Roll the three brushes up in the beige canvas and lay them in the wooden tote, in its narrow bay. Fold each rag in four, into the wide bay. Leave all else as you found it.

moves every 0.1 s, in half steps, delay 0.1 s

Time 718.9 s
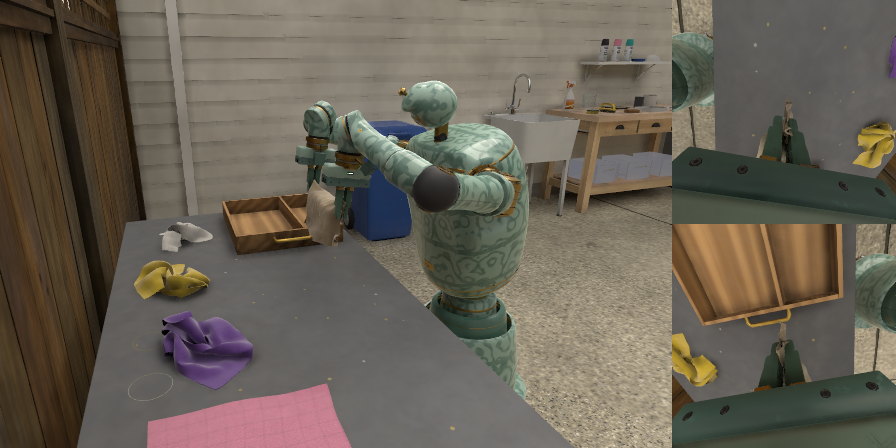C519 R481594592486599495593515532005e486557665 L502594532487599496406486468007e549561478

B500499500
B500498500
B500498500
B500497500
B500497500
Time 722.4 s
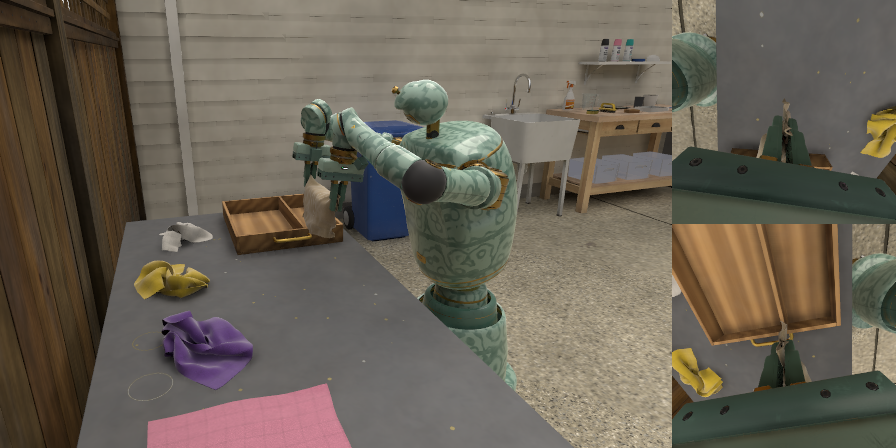C519 R478594606486599495593515532005e482557679 L498594547487599496406486468007e546561493

B500499500
hold
hold
hold
B500499500
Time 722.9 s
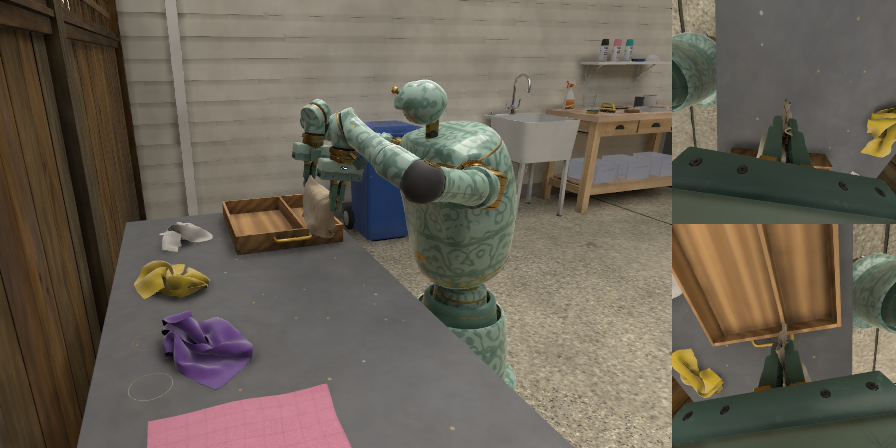C519 R477594607486599495593515532005e482557680 L498594547487599496406486468007e545561493

hold
B499498500
hold
B500498500
B500497500
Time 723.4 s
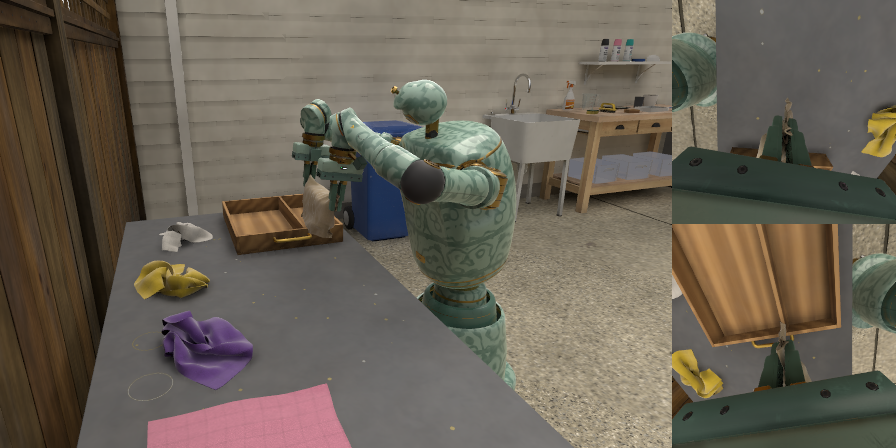C519 R477594607486599495593515532005e482557680 L498594548487599496406486468007e545561494

B500497500
B500497500
B500496500
B499496500
B499496500
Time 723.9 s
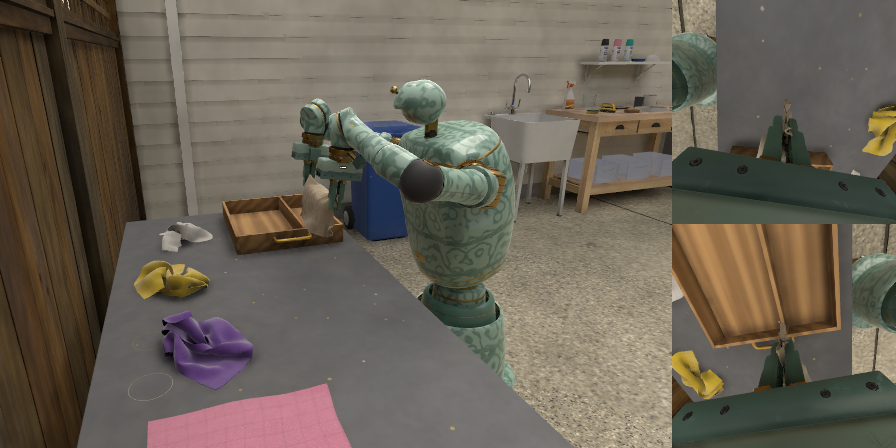C519 R477594609486599495593515532005e482557682 L498594549487599496406486468007e545561495

B499495500
B500495500
B500495500
B500495500
B499494500
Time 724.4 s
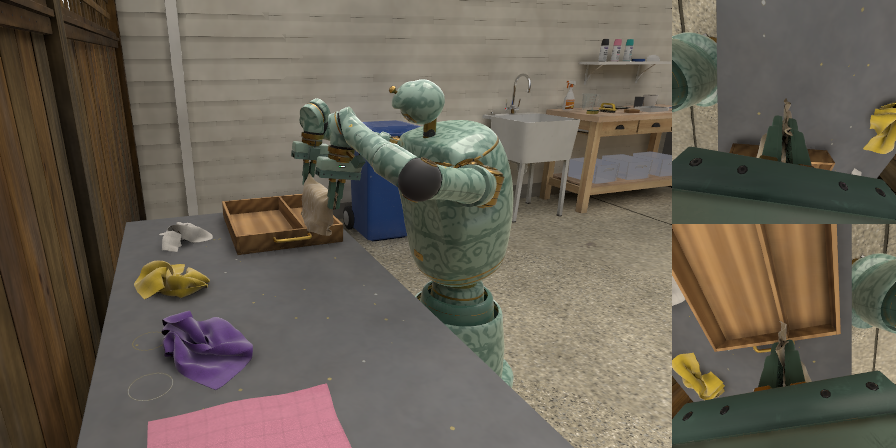C519 R476594611486599495593515532005e481557684 L497594552487599496406486468007e544561498

B499494500
B499494500
B500495500
B500495500
B499495500
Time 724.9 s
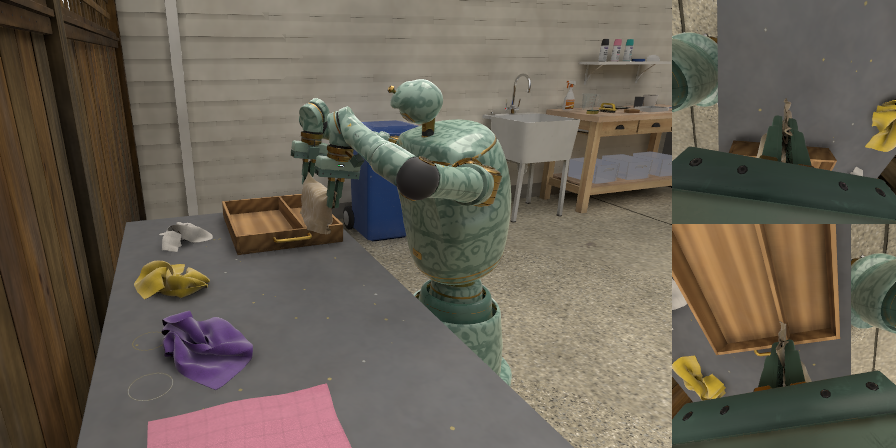C519 R476594614486599495593515532005e480557688 L496594555487599496406486468007e543561501

B499494500
B499494500
B500495500
B500495500
B500495500
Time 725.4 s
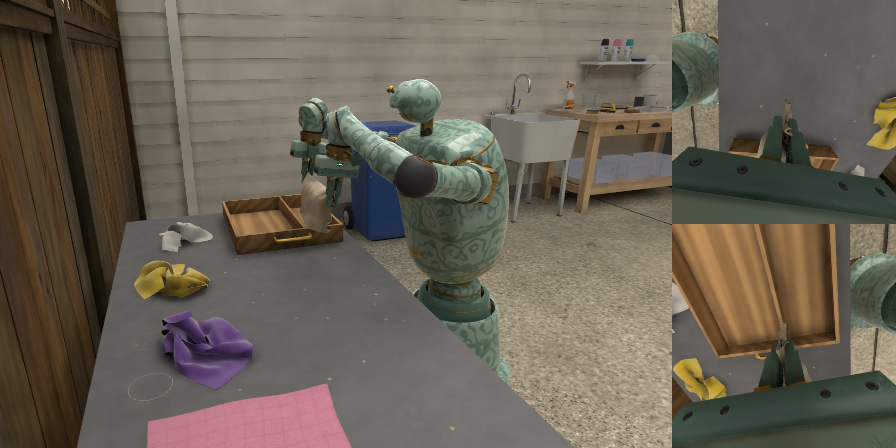C519 R475594617486599495593515532005e480557690 L496594557487599496406486468007e543561503

B499495500
B499495500
B499496500
B500496500
B500496500
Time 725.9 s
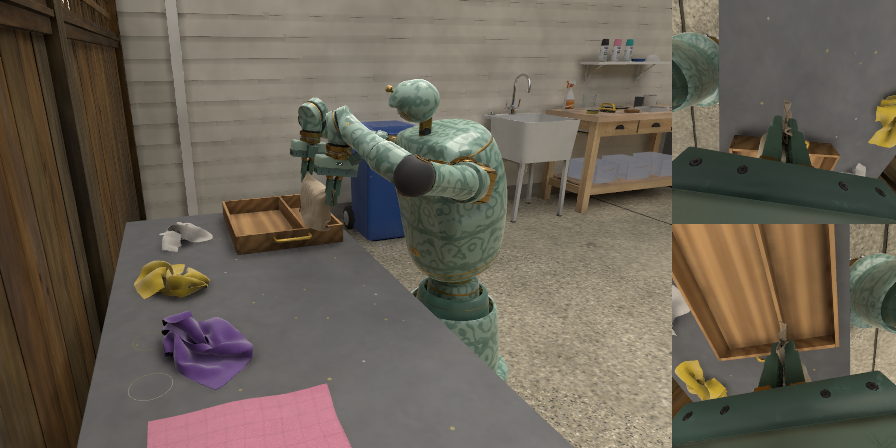C519 R474594619486599495593515532005e479557692 L495594560487599496406486468007e542561506

B500497500
B500497500
hold
B499498500
hold
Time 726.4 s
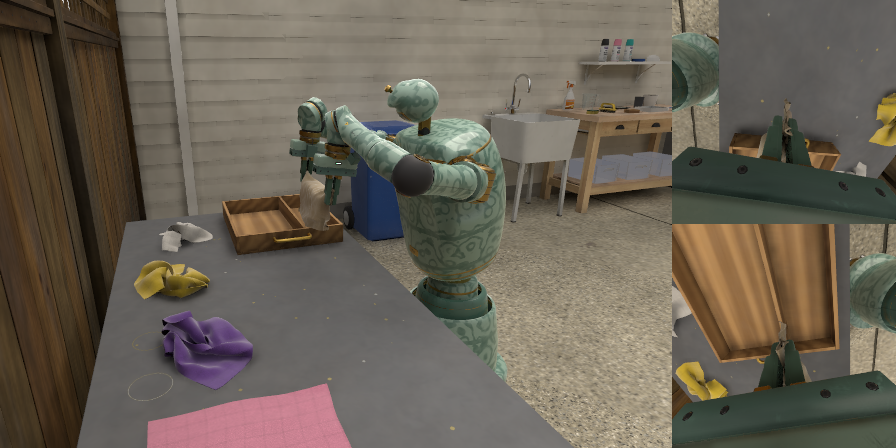C519 R474594621486599495593515532005e479557694 L495594561487599496406486468007e542561507

B500498500
hold
hold
hold
B500499500
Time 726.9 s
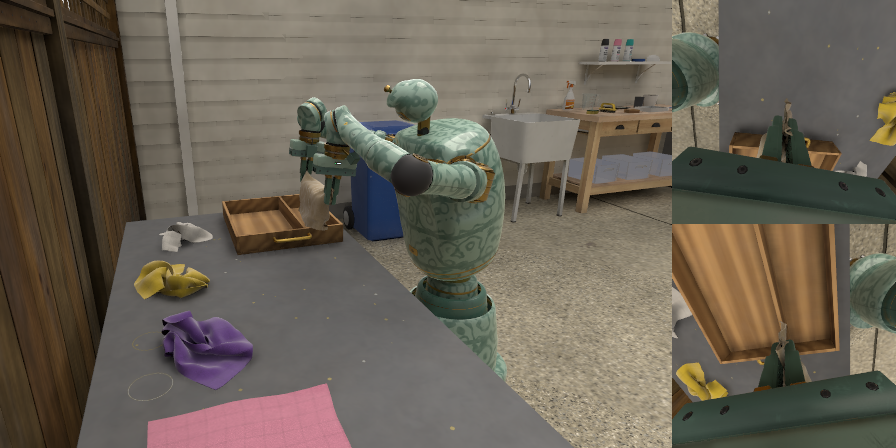C519 R474594622486599495593515532005e479557695 L494594562487599496406486468007e542561508

B500498500
B499496500
B499495500
B499494500
B500493500
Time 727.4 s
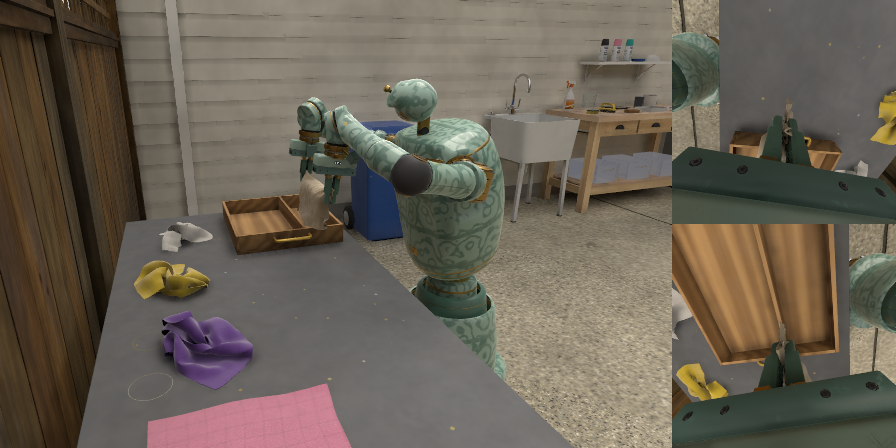C519 R474594623486599495593515532005e478557696 L494594563487599496406486468007e542561510

B499491500
B499490500
B499489500
B499488500
B499488500
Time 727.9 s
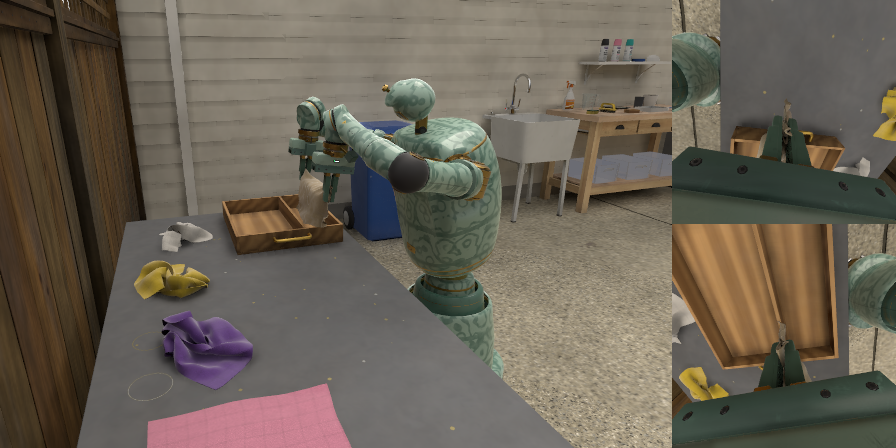C519 R472594627486599495593515532005e477557701 L493594568487599496406486468007e540561514

B499487500
B498486500
B498485500
B498484500
B499484500
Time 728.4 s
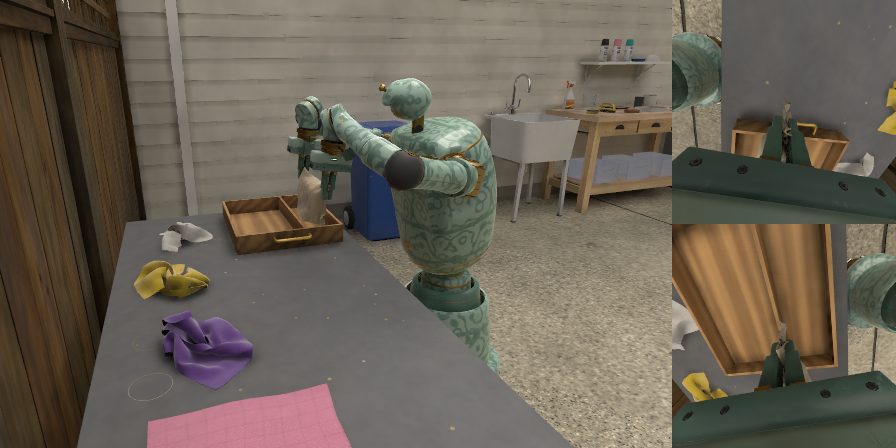C519 R471594635486599495593515532005e475557709 L491594576487599496406486468007e538561523

B499484500
B498483500
B498482500
B498482499
B498482499
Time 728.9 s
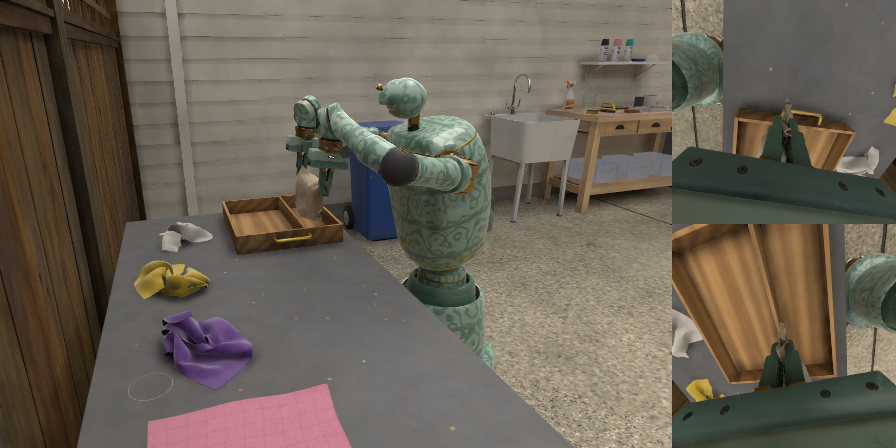C519 R469594643486599495593515532005e474557716 L490594583487599496406486468007e537561530

B498482500
B498482500
B498482500
B499482500
B499482500
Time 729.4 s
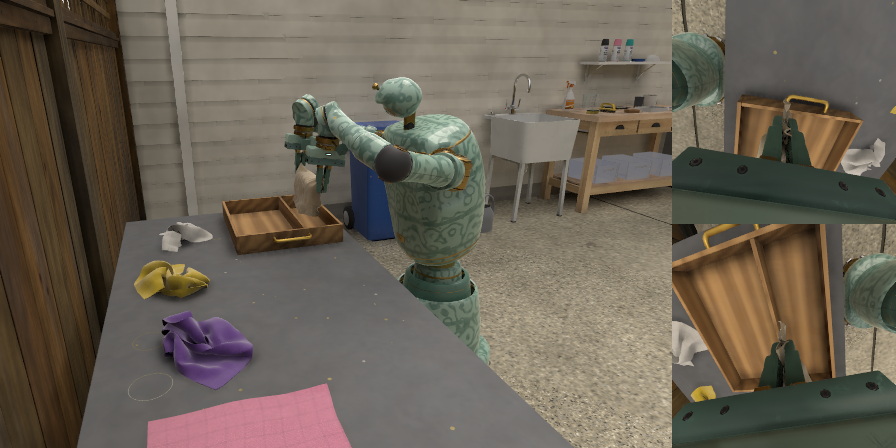C519 R467594652486599495594515532005e471557725 L487594593487599496406486468007e534561539

B498483500
B498483500
B498484500
B498484500
B499485500
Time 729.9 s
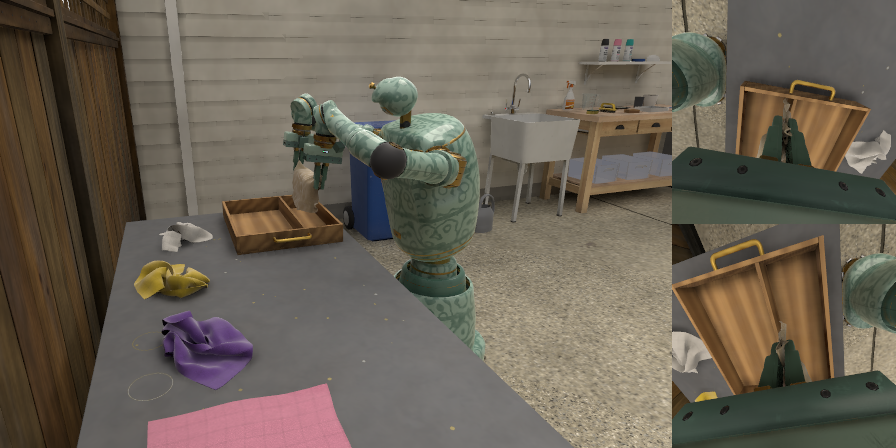C519 R464594661486599495594515532005e469557734 L485594602487599496406486468007e532561548

B499485500
B499486500
B498487500
B499488500
B499489500
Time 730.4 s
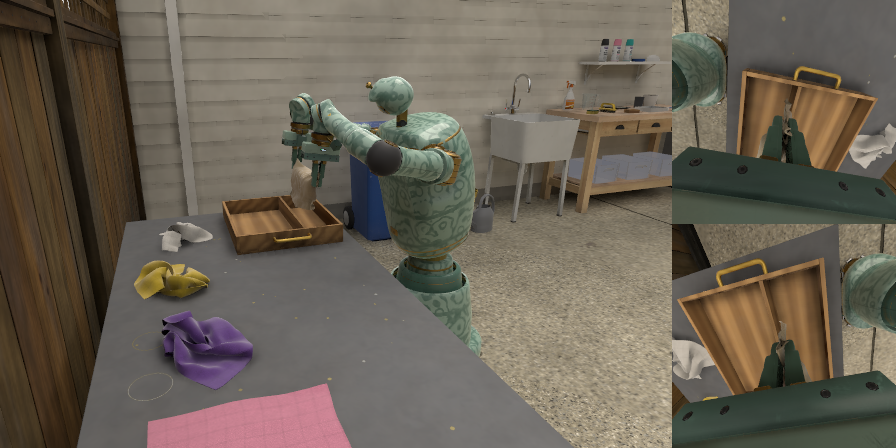C519 R462594669486599495594515532005e468557742 L483594609487599496406486468007e530561555

B499490500
B499491500
B499492500
B499494500
B499495500
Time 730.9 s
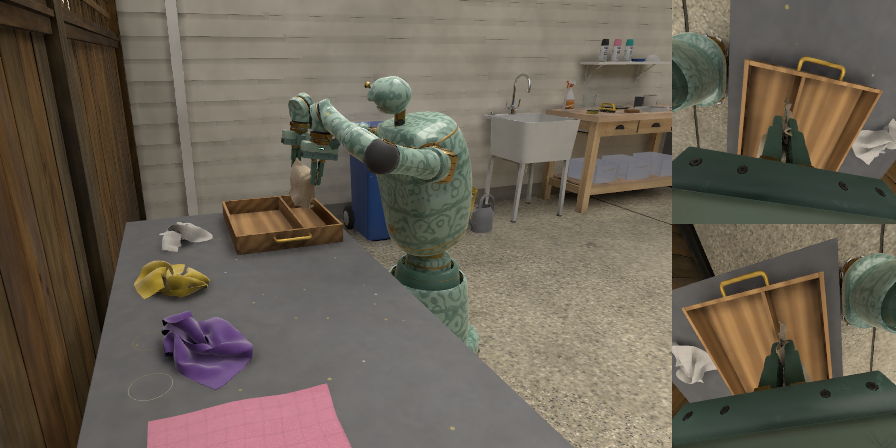C519 R461594674486599495594515532005e466557747 L482594614487599496406486468007e529561560

B500496500
B500496500
hold
hold
hold
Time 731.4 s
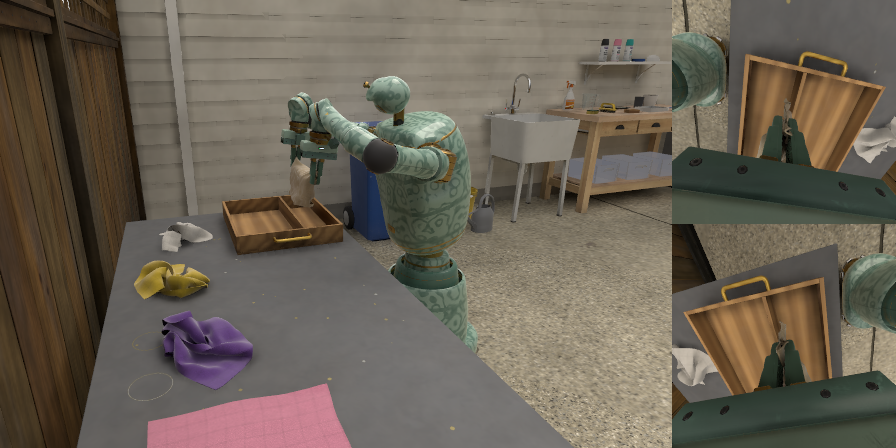C519 R461594676486599495594515532005e466557749 L482594616487599496406486468007e529561562

hold
hold
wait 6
R504500501 L504500501
R506502502 L506502502
R509506504501500498500 L509506504501500498500
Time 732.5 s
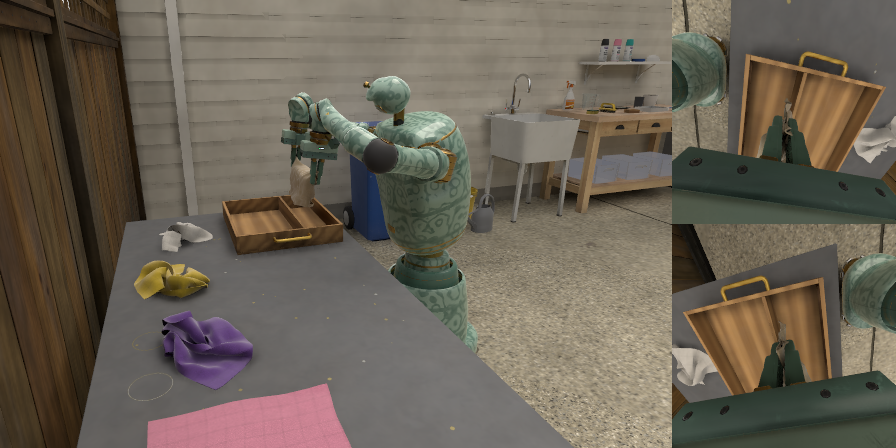C519 R461594676486599495594515532005e466557749 L482594616487599496406486468007e529561562

R513512505 L514512503
R518516504501500496500 L518516504501500496500
R521518506501500496500 L521518508
R525520507501500496500 L524522509501500496500
R526524510501500496500 L527524508501498496500
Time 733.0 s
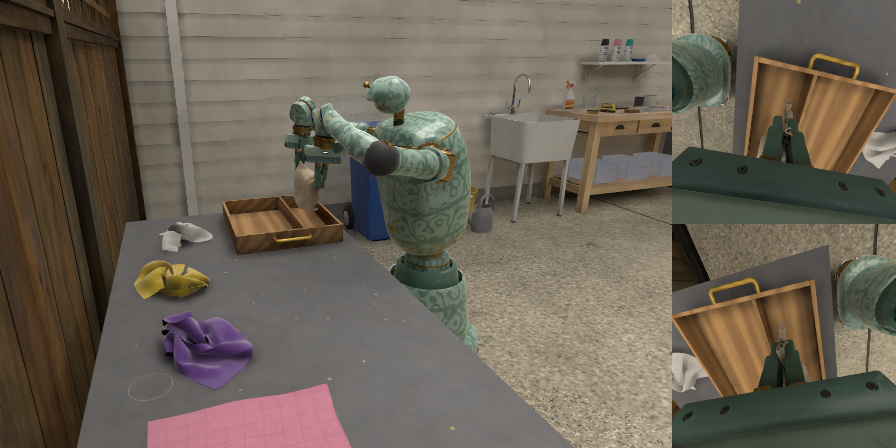C519 R465598677489599496594512532005e466558750 L486599617489599497406488468007e529563561

R529526509502500494500 L529524509502498494500
R527524508502500494500 L527524508502500494500
R524524509502500494500 L527526508502500494500
R524524509502500494500 L525524507501500496500
R523524507502500494500 L521524506500500496500
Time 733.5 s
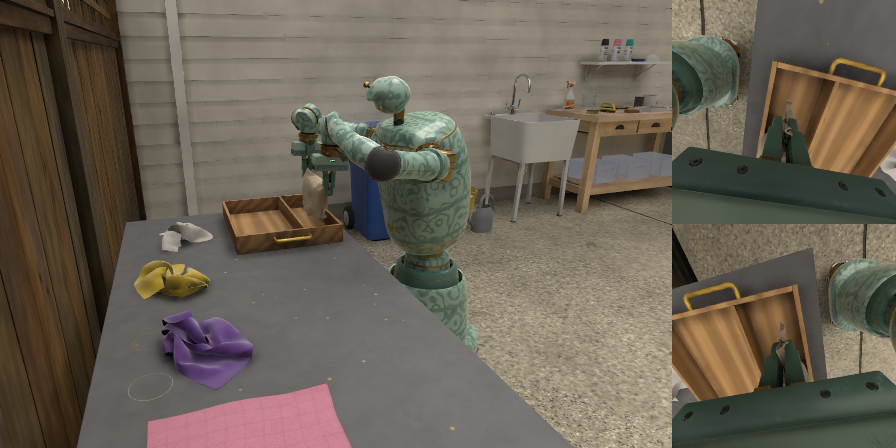C519 R472605679493600498594507533005e465561751 L493606620493600498406493467007e530566559

R518522504501500496500 L517524506502500494500
R513522505500500496500 L515524506502500494500
R511522504500500494500 L511520504501500496500
R507522503 L507520503501500496500
R506518502501500496500 L506518502501500496500
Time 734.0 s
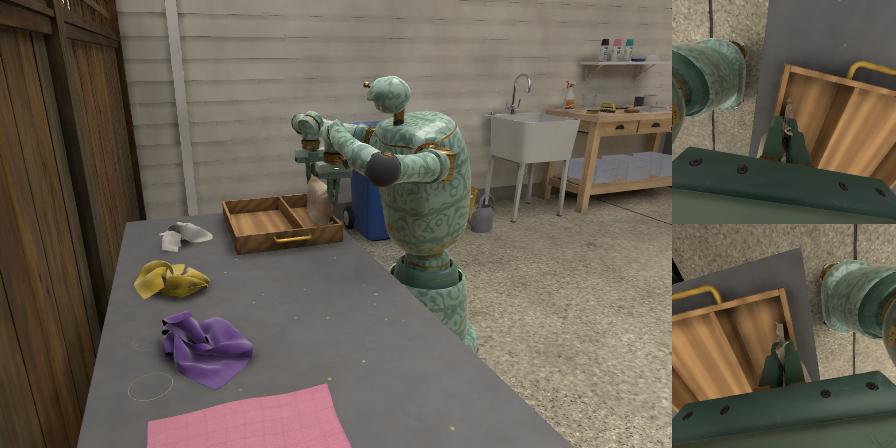C519 R475611681498600499594502533005e465565752 L496612621497600499406497467007e530569559

R506514502 L504514500
R504510501501500498500 L504510501501500498500
R502508501 L504508501
R502504501 L502504501e497512501
R502502501
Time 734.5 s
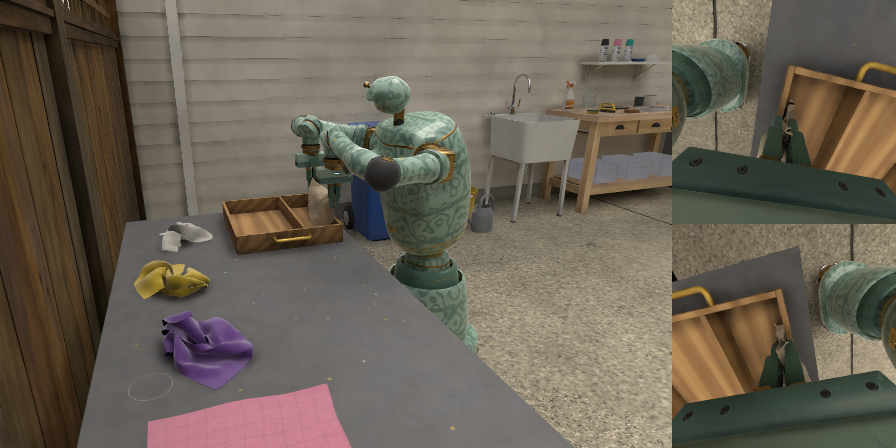C519 R476615681500600500594500533005e464568752 L497615621500600500406500467007e530573558

hold
R502498501501500498500
hold
hold
hold
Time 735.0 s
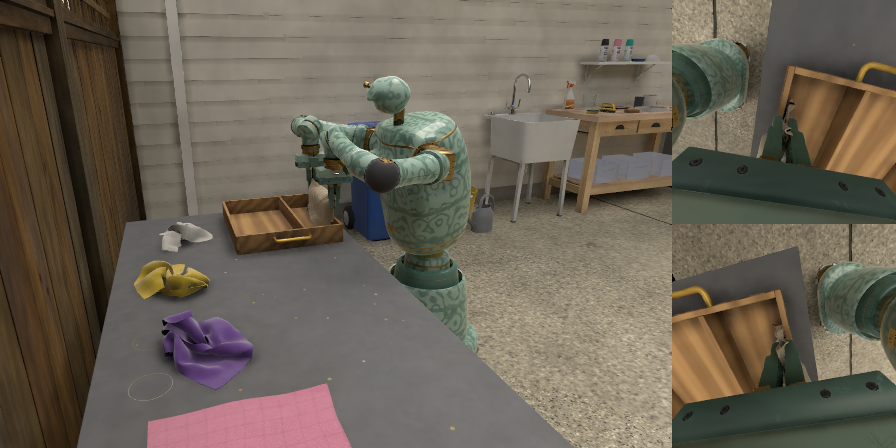C519 R476615681500600500594500533005e464568752 L497615621500600500406500467007e530573558

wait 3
R504498500 L504498501
R506498500 L507498503
R511498504 L512498502
R515496506 L516496504501500498500
R519494505 L519496505
R519496505 L519498507
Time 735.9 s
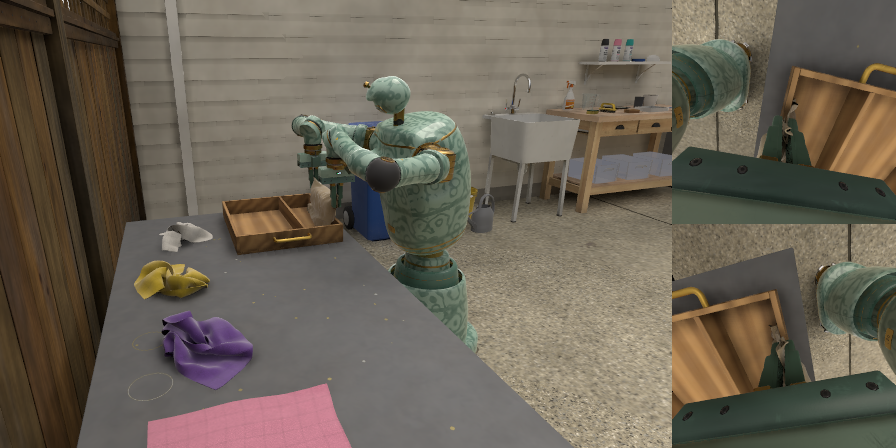C519 R478615681500600500594500533005e464567752 L499615622500600500406500467007e531573558

R515500506 L517500506
R511504504500498500500 L511504504
R504508501 L502508501
R494510498 L494510498
R487510495 L489510496
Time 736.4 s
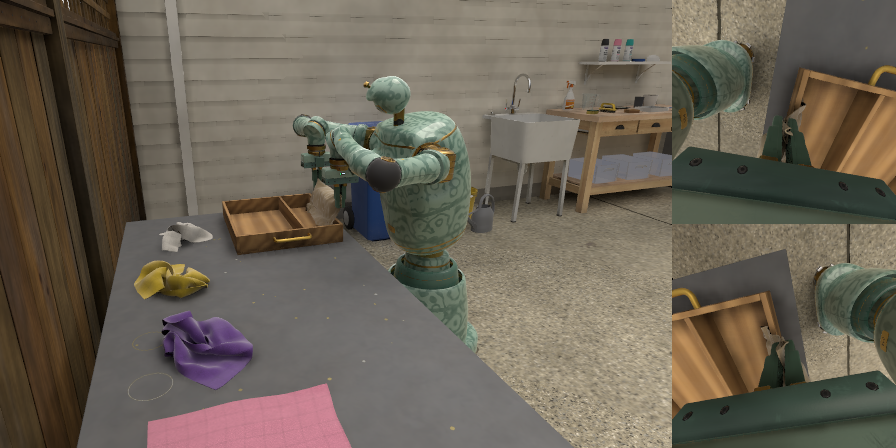C519 R481616682500600500594500534005e464567753 L502616623500600500406501467007e531573558

R485508494 L485508494
R483508494e497518492 L481506493
R479506494 L479506494
R479508494499500502500 L479508494
R481508495 L481508493
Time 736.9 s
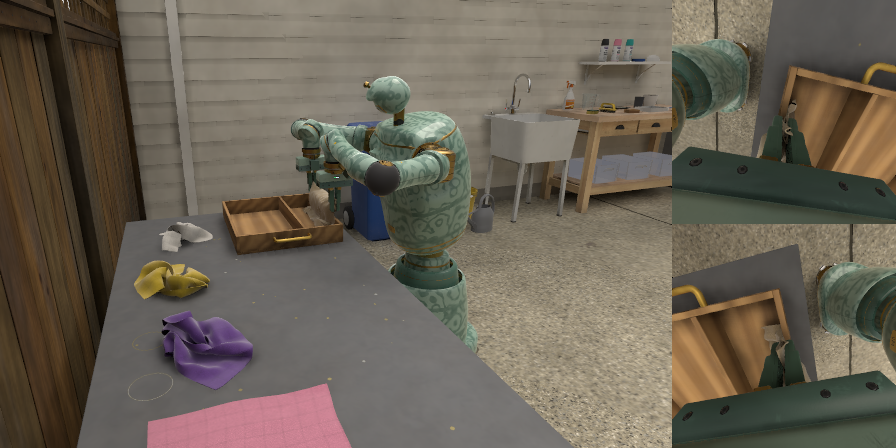C519 R476618681500600500594500534005e464571752 L497619621501600500406501467007e530575558

R481508493 L481508493
R481506493 L481506495
R481508495 L481508495
R481508495 L481508493
R481508495 L481508493
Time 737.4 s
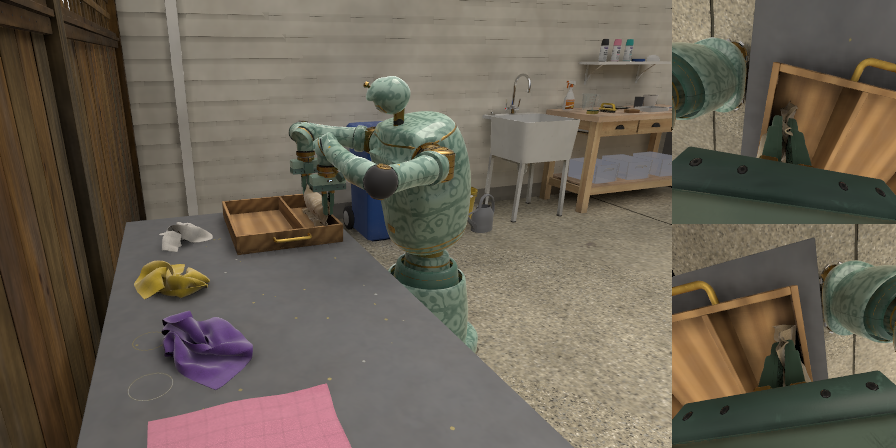C519 R471621679500600500594500534005e463573751 L492621619501600500406501467007e529578559

R481508493 L481508495
R483510494 L482510496
R483512494 L483510494
R484512496 L483512494
R484514496 L485514494
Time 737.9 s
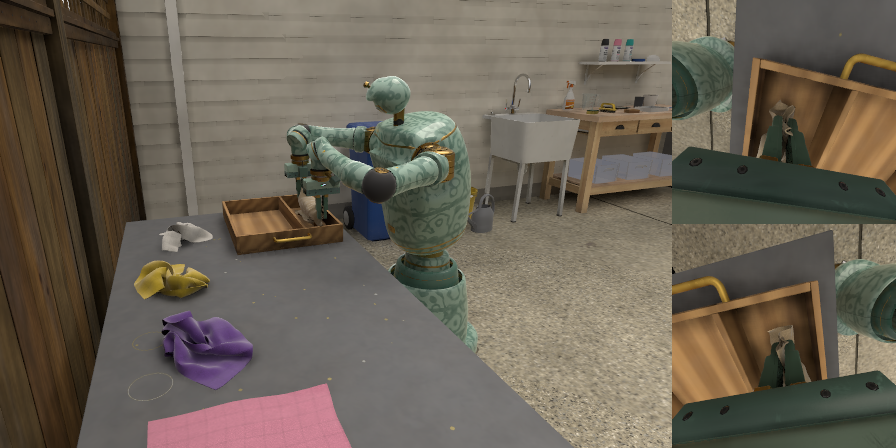C519 R466624677500600500594500534005e463576749 L486624617501600500406501467007e528580560

R485514494 L486514497
R485514494 L484514496e496520505
R487512495 L487512495e496518505
R489512496 L489510496e497514503
R493506497 L493506497
